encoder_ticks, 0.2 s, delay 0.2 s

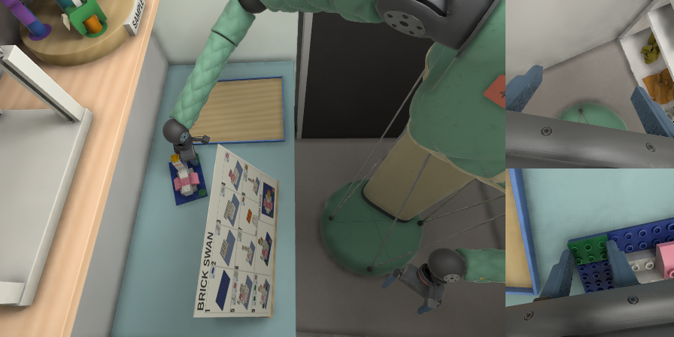R joints -31 62 4 93 61 -64 -144, 412 -742 25, 0 0 -100, 57 82 0, 40. L joints -17 36 -46 121 -16 -66 61, 361 144 -11, 50 0 -86, 0 -100 0, 110. Torso joints 916. Base. Camera 595 -147 1049, -26 -33 -91, -62 77 -11
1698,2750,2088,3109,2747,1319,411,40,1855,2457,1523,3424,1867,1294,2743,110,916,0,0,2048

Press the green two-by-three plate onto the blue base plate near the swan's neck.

1700,2749,2084,3106,2745,1322,411,1,1855,2457,1523,3427,1868,1292,2743,110,915,0,0,2048
